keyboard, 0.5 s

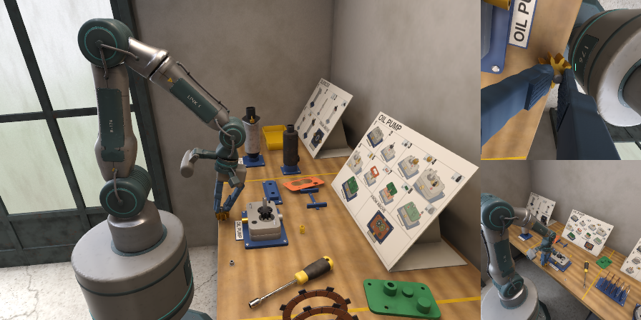R -102 523 792, -24 97 -2, -97 -24 -9, 11. Base. Camera 569, -3 42 91, 100 7 0

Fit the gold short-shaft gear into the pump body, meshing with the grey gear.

> d61 r54 s39 e3 x11
